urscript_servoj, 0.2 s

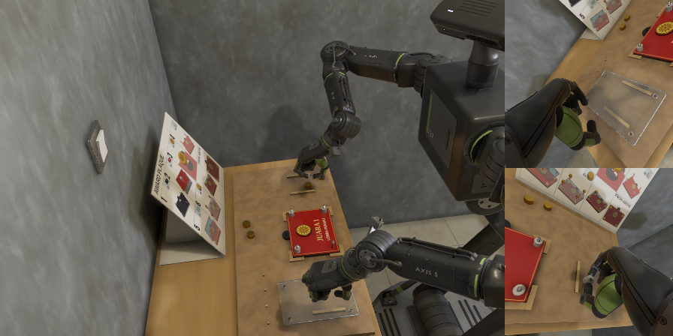R joints 89 47 -110 133 39 -89 113, 405 -178 73, 1 0 -100, 94 -33 1, 2, tips 18 34 106, 18 60 108, 6 43 66, -10 40 59, -21 40 53. L joints 100 78 -113 119 71 -43 24, 441 293 107, 0 -1 -100, -91 42 0, 17, tips 17 -24 107, 17 -69 107, 6 -44 74, -10 -40 66, -22 -39 59. Torso joints 420. Base. Camera 550 970 992, 2 -80 -59, -99 6 -11
servoj([1.5447, 0.8286, -1.9185, 2.3253, 0.6768, -1.5449, 1.9643]) # right
rq_move(248) # right
set_thumb([0.018, 0.034, 0.106]) # right
set_index([0.018, 0.060, 0.108]) # right
set_middle([0.006, 0.043, 0.066]) # right
set_ring([-0.010, 0.040, 0.059]) # right
set_little([-0.021, 0.040, 0.053]) # right
servoj([1.7462, 1.3648, -1.9643, 2.0847, 1.2472, -0.7460, 0.4182]) # left
rq_move(210) # left
set_thumb([0.017, -0.024, 0.107]) # left
set_index([0.017, -0.069, 0.107]) # left
set_middle([0.006, -0.044, 0.074]) # left
set_ring([-0.010, -0.040, 0.066]) # left
set_little([-0.022, -0.039, 0.059]) # left
set_torso([0.420])
set_base([0.000, 0.000, 0.0000])

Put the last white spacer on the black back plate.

servoj([1.4968, 0.5914, -1.8616, 2.2539, 0.7617, -1.7215, 2.1630]) # right
rq_move(255) # right
set_thumb([0.018, 0.038, 0.104]) # right
set_index([0.019, 0.056, 0.106]) # right
set_middle([0.006, 0.043, 0.065]) # right
set_ring([-0.010, 0.041, 0.057]) # right
servoj([1.7429, 1.3664, -1.9664, 2.0856, 1.2419, -0.7406, 0.4201]) # left
rq_move(209) # left
set_thumb([0.017, -0.025, 0.107]) # left
set_ring([-0.010, -0.040, 0.065]) # left
set_torso([0.422])
set_base([0.000, 0.000, -0.0002])
